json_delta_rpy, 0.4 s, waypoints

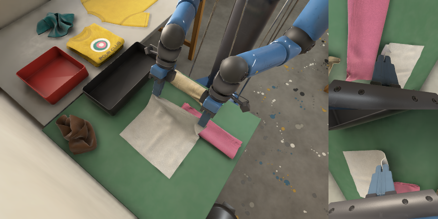R 454 -104 887, 38 0 -92, -92 0 -38, 2. L 455 106 886, 38 0 -92, 92 1 38, 2. Base. Camera 763 158 1503, -38 -28 -88, -60 80 1

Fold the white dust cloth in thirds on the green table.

{"right": {"position": {"x": -5.6, "y": 0.8, "z": -6.0}, "rotation": {"roll": 0.0, "pitch": -0.5, "yaw": 0.0}, "grip": 0.03}, "left": {"position": {"x": -5.6, "y": 0.8, "z": -6.0}, "grip": 0.03}, "base": {"forward": -0.5, "left": 0.5, "turn_left": 0.0}}
